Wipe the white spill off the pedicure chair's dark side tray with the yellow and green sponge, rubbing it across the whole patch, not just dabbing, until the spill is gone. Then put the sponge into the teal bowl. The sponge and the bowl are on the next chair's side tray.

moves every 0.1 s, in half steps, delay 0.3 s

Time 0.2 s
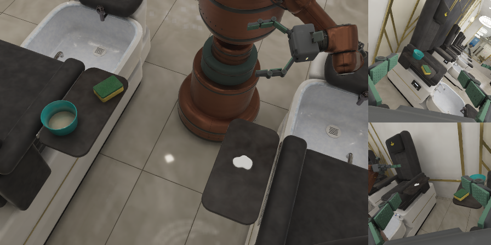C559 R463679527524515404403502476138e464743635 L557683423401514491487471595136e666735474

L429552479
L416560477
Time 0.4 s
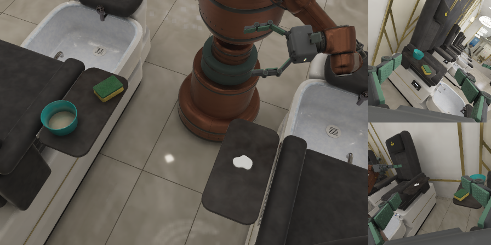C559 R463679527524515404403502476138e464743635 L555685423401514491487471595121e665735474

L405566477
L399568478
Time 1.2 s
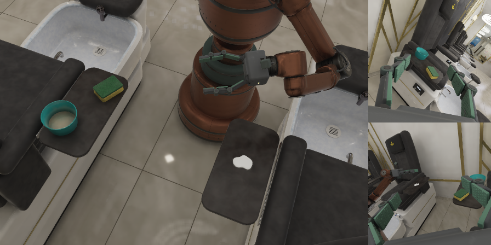C559 R463679527524515404403502476138e464743635 L524706416402515490486471595093e652743462

L391562517503480464500e412440380
L392560521502478462500
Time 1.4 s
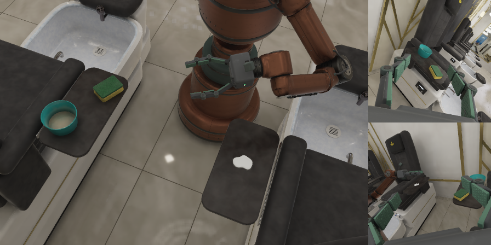C559 R463679527524515404403502476138e464743635 L514712416403521487481472594093e650740455

L396554526502476462500
L402546530500476463500e342450395
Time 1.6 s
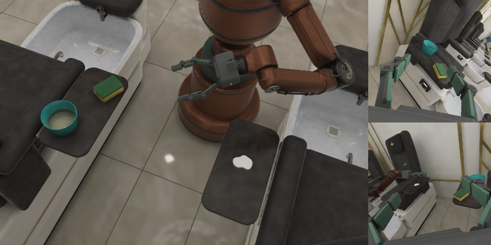C559 R463679527524515404403502476138e464743635 L504718417407531482474473593093e646734446

L408540534501478465500e334440407
L414536538502478467500e326446425
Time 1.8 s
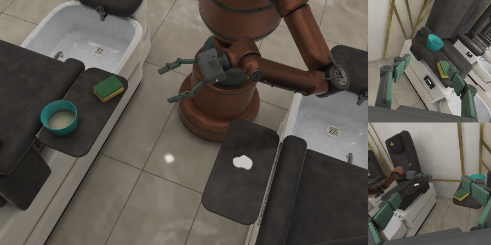C559 R463679527524515404403502476138e464743635 L495723419412541477465476591093e637730436

L416536542502480467500
L413534552502480467500
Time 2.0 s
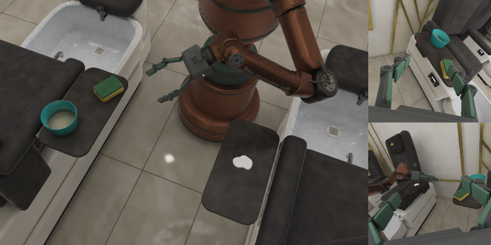C559 R463679527524515404403503476138e464743635 L486727422418550471456480588093e623727426

L407534565502482467500
L405528574503482469500e287504522
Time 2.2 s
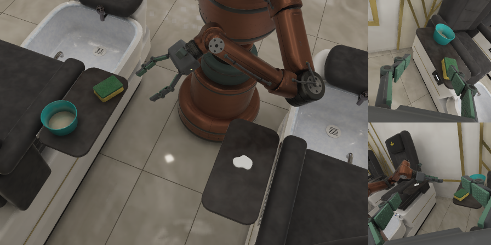C559 R463679527524515404403502476138e464743635 L479731425426558466449484584093e609722419

L407524580503484471500e305470523
L419518577502488478500e340444520
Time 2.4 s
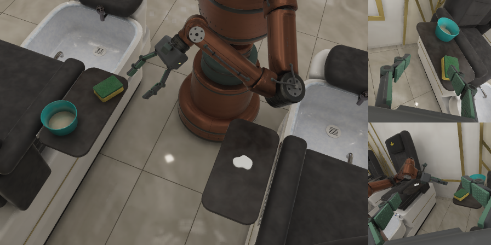C559 R463679527524515404403502476138e464743635 L471734429434565462442489581093e592721416

L432514568500492485500e377434516
L449512555501496491500e415446514
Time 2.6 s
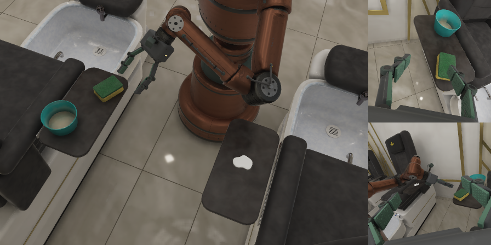C559 R463679527524515404403503476138e464743635 L462737436443571459437494578093e573722418

L460508541e444456511
L477504524e470472505
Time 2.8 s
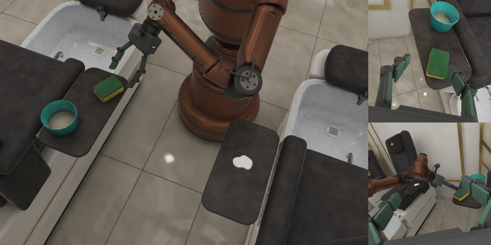C559 R463679527524515404403503476138e464743635 L455739442450575457434499575093e557718420

L490502513
L499500503
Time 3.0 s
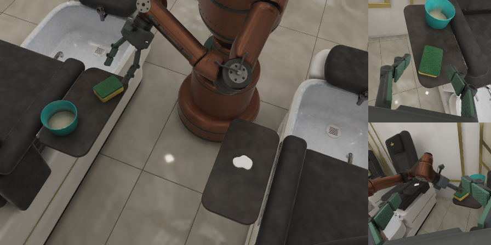C559 R463679527524515404403502476138e464743635 L451740447452576456433500574093e548713421

hold
hold
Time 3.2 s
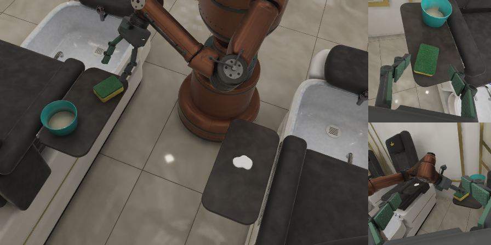C559 R463679527524515404403502476138e464742635 L448740449452576456433500574093e544709422

L494510490500502500487
L484524476
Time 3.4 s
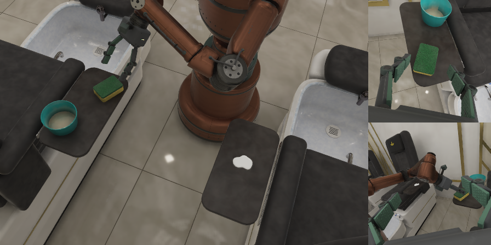C559 R463679527524515404403503476138e464743635 L448740449452576456433500574093e544709422

L478544466
L476552467501502502500
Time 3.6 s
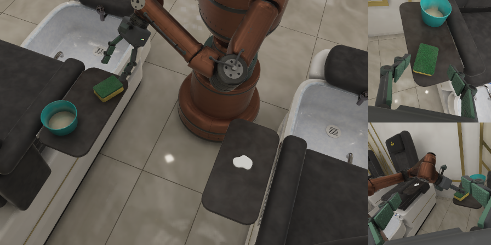C559 R463679527524515404403503476138e464743635 L448740449452576457433500574093e544709422

L480554476
L485550484
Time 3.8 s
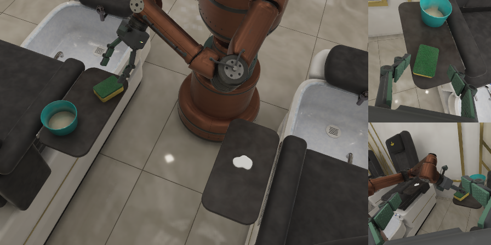C559 R463679527524515404403502476138e464743635 L447743447452576457433500575093e545710422

L490542491
L493532494498500501483
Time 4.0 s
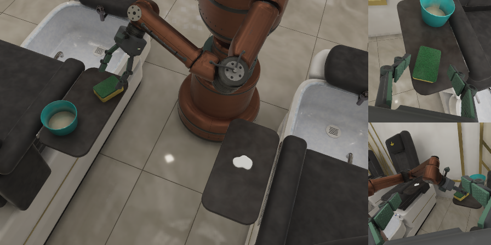C559 R463679527524515404403503476138e464743635 L445747444452576457434500575093e546711422

L497518497
hold
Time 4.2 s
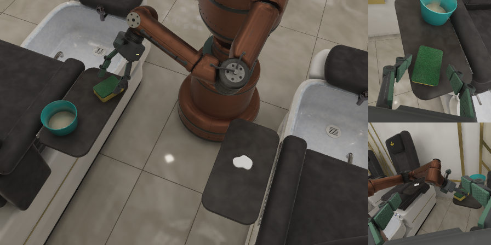C559 R463679527524515404403503476138e464743635 L443752443451576457434500575083e547713422

hold
L500500500500500500472
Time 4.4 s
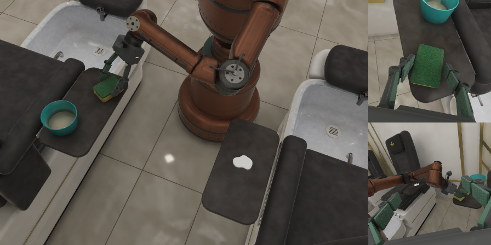C559 R463679527524515404403503476138e464743635 L443755442451576457434500575071e547715423

hold
hold
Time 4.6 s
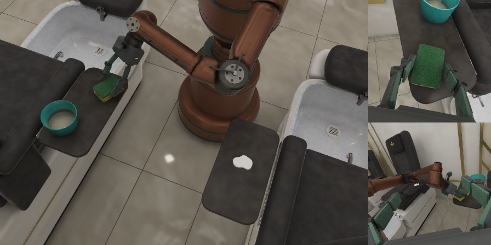C559 R463679527524515404403502476138e464743635 L443755442451576457434500575070e547715423

hold
L500500500
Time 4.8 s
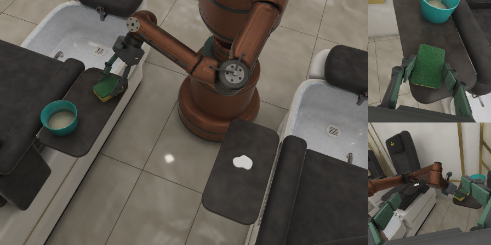C559 R463679527524515404403502476138e464743635 L443755442451576457434500575063e547715423

hold
hold
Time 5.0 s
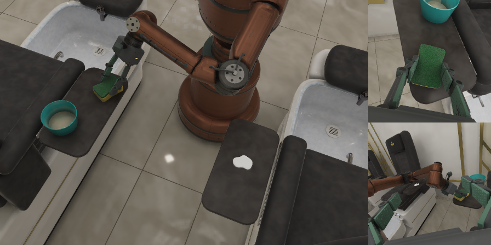C559 R463679527524515404403502476138e464743635 L442755442451576457434500575052e547715423

hold
L509486494
